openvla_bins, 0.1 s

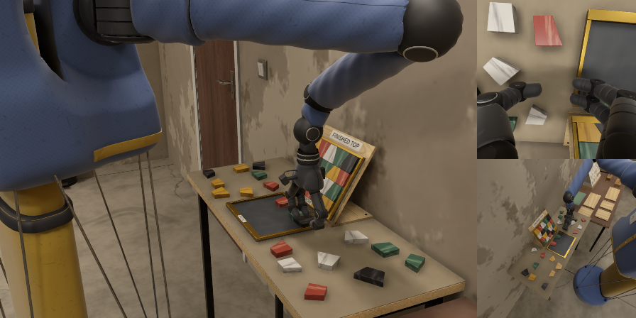R 191 174 1328, 4 94 33, -36 -30 89, 48, tips 0 -36 159, 15 35 161, -15 35 160. Base. Camera 669, -4 -94 -33

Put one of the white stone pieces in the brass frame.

132 133 111 129 158 139 81 128 128 128 128 128 128 128 128 128 128 128 128
